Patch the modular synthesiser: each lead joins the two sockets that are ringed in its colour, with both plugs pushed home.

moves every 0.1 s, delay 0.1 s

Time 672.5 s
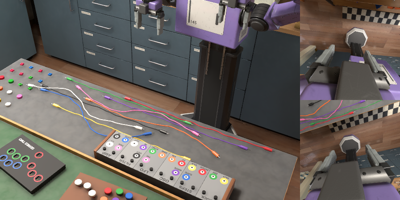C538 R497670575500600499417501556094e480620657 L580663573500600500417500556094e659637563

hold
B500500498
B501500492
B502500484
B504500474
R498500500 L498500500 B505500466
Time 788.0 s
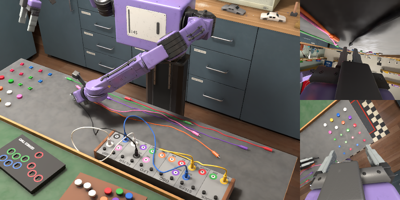C538 R358683611465590474440500580094e395657700 L415738554444557560427501432020e515666529

L497513501
hold
hold
L498503499500500500480
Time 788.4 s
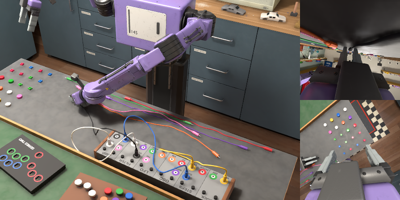C538 R358683611465590474440500580094e395657700 L413741556444557560427500432020e513669530

hold
hold
hold
hold
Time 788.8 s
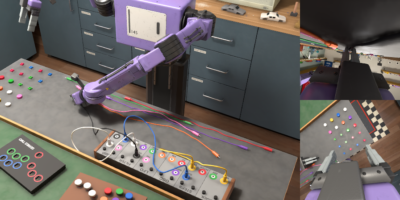C538 R358683611465590474440500580094e395657700 L413741556444557560427500432010e514669530

hold
L498494498492501499500e505473501
L499484498484502498500
L503468496477503497500
L508457494475504497500
L516450490474504498500
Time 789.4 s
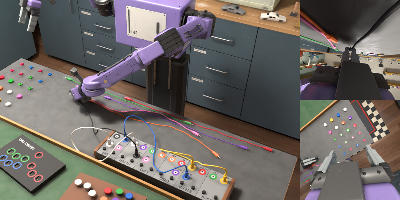C538 R358683610465590474440500580094e395657700 L413737555446565553426492433010e513660531

L522449485475504498500
L530452479475504498500
L535455475475505499500
L540460472475506499500
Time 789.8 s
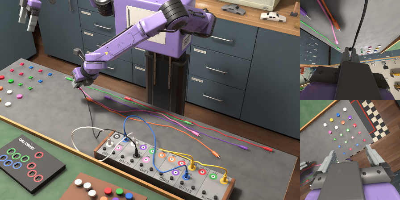C538 R358683611465590474440500580094e395657700 L420721552449579534423476441010e518636539

L543465471475507499500
L546470469475507499500
L547473467475508499500e547457534
L548476464476509500500e548464532
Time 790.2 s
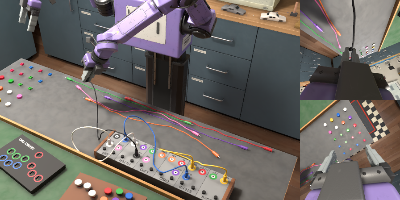C538 R358683611465590474440500580094e395657700 L433708543451586514419461455010e528620548

L548478462476510499500e548470530
L546480459477511499500
L544481456477512498500
L540483452477513497500
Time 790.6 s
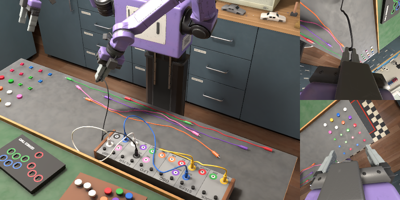C538 R358683611465590474440500580094e395657700 L449700532451587496416452475010e542611555

L536485448478513496500
L530489443479514495500
L523494439479515494500
L516503436480515492500
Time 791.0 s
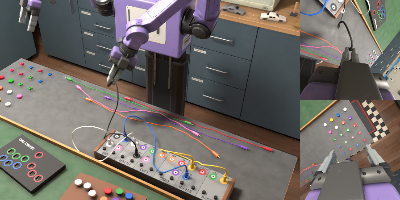C538 R358683611465590474440500580094e395657700 L462695517453586481412452500010e551610557

L510514436481515491500
L506529443481514489500
L503542452481514488500e476506493
L502553464481513486500e463503501
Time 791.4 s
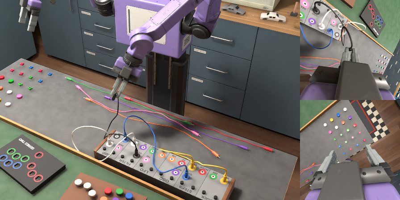C538 R358683611465590474440500580094e395657700 L466698497457585471410463524010e551613550

L501558475482512485500e450502511
L501555484482511484500e437499526
L500548491483510485500
L500536495486508488500
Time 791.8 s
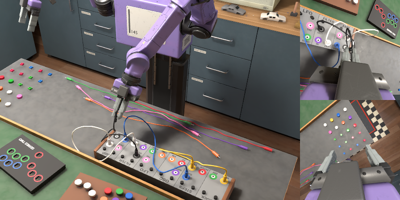C538 R358683611465590474440500580094e395657700 L468714488465584459411484542010e536617548

L499526497491505492500
L499516498
hold
hold
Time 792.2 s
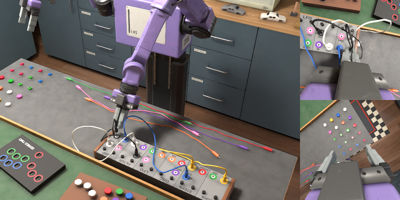C538 R358684611465590474440500580094e395657700 L468724487471582451413499549010e520620555

hold
hold
hold
hold
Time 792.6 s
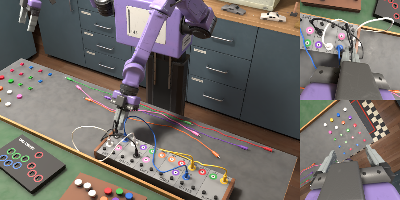C538 R358683611465590474440500580094e395657700 L468725487472582451413500550010e519620555

hold
Le503491512
Le507490508
Le512490503
L498501498500500500500e516491499
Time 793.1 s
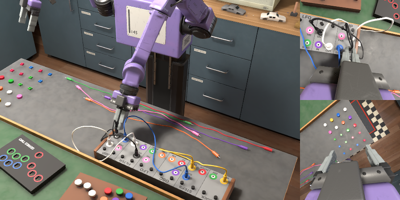C538 R358683611465590474440500580094e395657700 L468725487472582451413500549010e519620554

Le522492495
Le527494490
L497501498e523494493
L497502497499500500500e512493501
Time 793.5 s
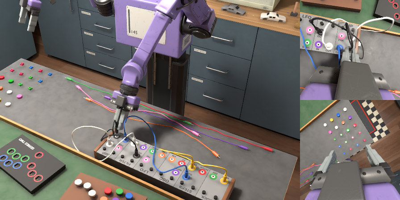C538 R358683611465590474440500580094e395657700 L468725487472582451413500549010e526621548

L497504497e501492509
L497505497
L497506498
L497506497
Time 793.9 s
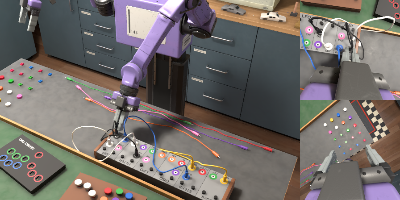C538 R358683611465590474440500580094e395657700 L468726487472582450413500549010e528622546

L498506497
L498507497
L497507497
L497508497
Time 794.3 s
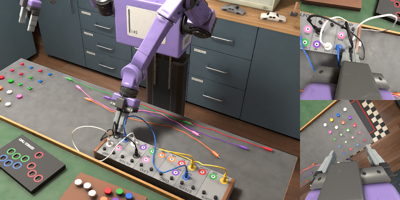C538 R358683611465590474440500580094e395657700 L468727487472582450413500549010e526623546

L498508497
L498509497
L498510497
L499511498
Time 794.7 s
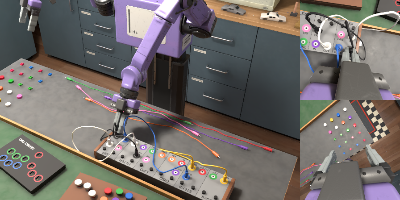C538 R358683611465590474440500580094e395657700 L468729487472581449413500549010e524623547

L499513498501500500500
L500515498
L500518498
L500520498
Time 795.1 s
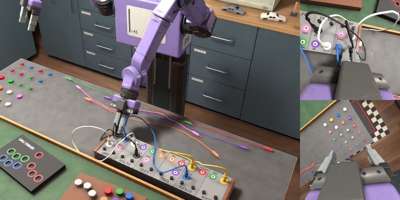C538 R358683611465590473440500580094e395657700 L468729487471580448413500549010e521623548

L501523499
L501525499
L501528500
R498503493 L497503494501500499500
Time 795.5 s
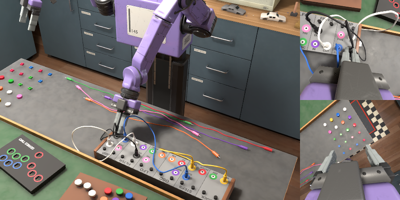C538 R358683612465590473440501580094e395657700 L468729487470579446413500549010e523624547

L497503494502500499500
hold
hold
hold
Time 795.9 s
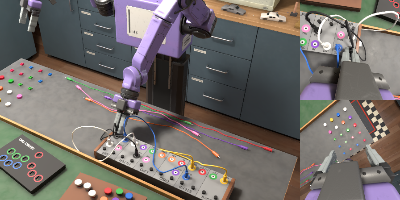C538 R358684611465590474440500580094e395657700 L468729487470579447413500549010e522623548

R499500497
L498502495
L498500496
L498499497
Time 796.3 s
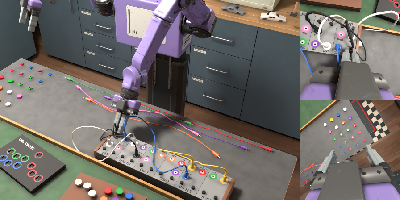C538 R358684611465590474440500580094e395657700 L468729487470579447413500549010e522623548

hold
hold
hold
L498499497500500500510
R499501498
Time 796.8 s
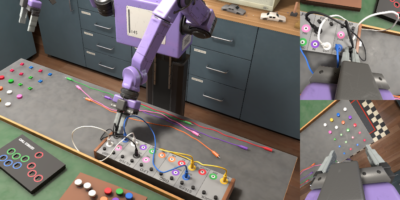C538 R358684611465590474440500580094e395657700 L468729487470580447413500549010e522623548

hold
L498500497
L499499498501499501500
L500492502504494504500
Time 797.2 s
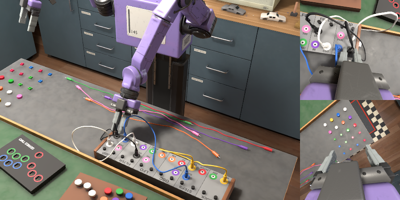C538 R358684611465590474440500580094e395657700 L467729487470579447413500549020e522623548

L502483509508489507500
L504475519512484508500
L505469528514482509500
L503467535516481508500
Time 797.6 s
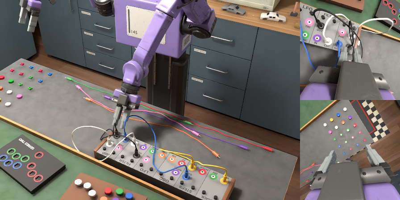C538 R358684611465590474440500580094e395657700 L469723491471581450408490538020e526620550

L499468539517482507500
L494471542518483505500e541482511
L489474544519483504500e532486510
L484479545520484502500e522490508
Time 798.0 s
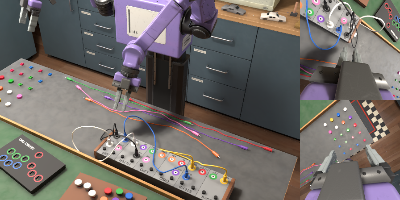C538 R358684611465590474440500580094e395657700 L469713503473587460404478516020e539614551

L480483545521485502500e513493507
L476488545522486502500e506496504
L473492545522487502500e501499502
L470496543523488502500
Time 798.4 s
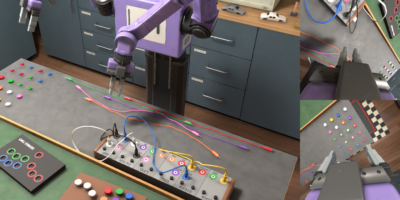C538 R358684611465590474440500580094e395657700 L463707518476594476404474494020e542614550

L468499542523489502500
L467501541524490502500
L466503540524491502500
L465506539524492503500
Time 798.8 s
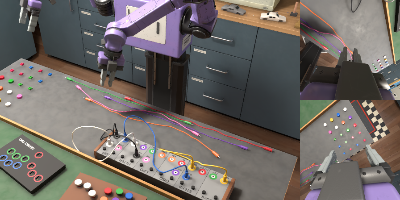C538 R358684611465590474440500580094e395657700 L453706532476597497406476476020e538617547

L465508538524492504500e489514487
L466511538524492504500e490517485
L466512537524492505500
L467516536524492505500
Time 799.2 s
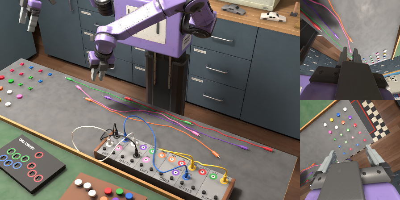C538 R358684611465590474440500580094e395657700 L442708545471594520410481462020e532624542

L467519534524492506500
L469523532524492506500
L470527531524492506500
L473532527524492507500
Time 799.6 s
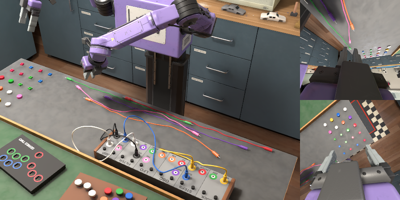C538 R358684611465590474440500580094e395657700 L432714556463584541415487450020e527634536

L476537524524492507500
L481540518523492508500
L485540514522492507500
L490536508517494506500
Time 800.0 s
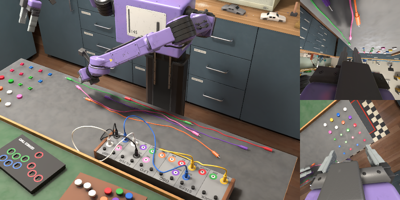C538 R358684611465590474440500580094e395657700 L425725564454568557420496440020e523650529

L493530505512496504500
L496519501
L497511500
hold
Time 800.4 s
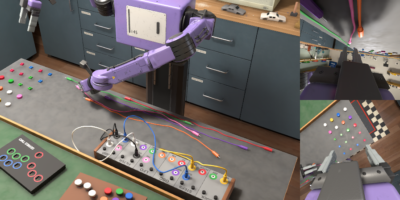C538 R358684611465590474440500580094e395657700 L423733566448557563423500436020e524664525

hold
L499502499
hold
L494504506500498500500
L485509518500495500500e493496504
L479514526500494500500
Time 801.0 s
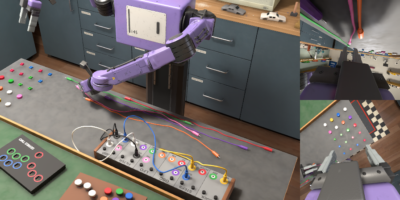C538 R358684611465590474440500580094e395657700 L422734567448557563423500436020e524665525

L478517526
L483517518
L489517510
L495515503
